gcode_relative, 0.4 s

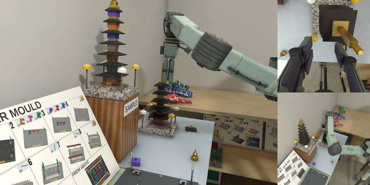R 678 -13 263, 2 0 -100, 19 -98 0, 42. Base. Camera 300 1048 427, 43 -88 -21, -89 -45 5

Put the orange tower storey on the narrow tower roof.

G91 G1 X11.2 Y70.7 Z-57.0 A1.6 B-6.4 C15.1 S44.2
